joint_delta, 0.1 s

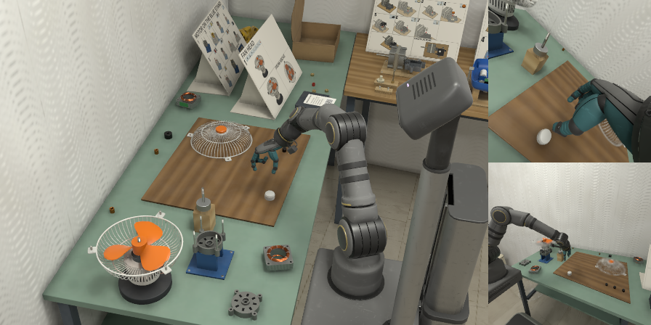R joints 63 30 4 92 44 50 -84, 389 -355 145, 1 8 -100, 100 -2 1, 31, tips 13 9 104, 13 69 105, 5 37 63. Torso joints 534. Base. Camera 58 1155 1297, 21 -78 -59, -97 -25 -1

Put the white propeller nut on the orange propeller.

R545544494500522449421501t500499500i500501500m500500500 B500500500
